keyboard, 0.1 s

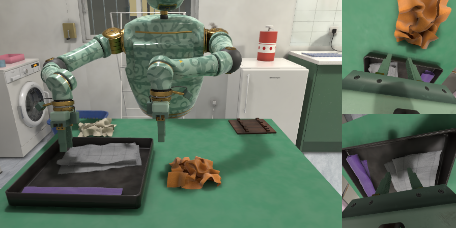R -351 410 782, 1 98 -22, -4 22 97, 45. L -32 370 777, 0 100 -7, -3 -7 -100, 40. Base. Camera 479, 0 36 93, 100 1 0

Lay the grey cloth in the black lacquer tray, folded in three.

R> a1 f4 s3 i2
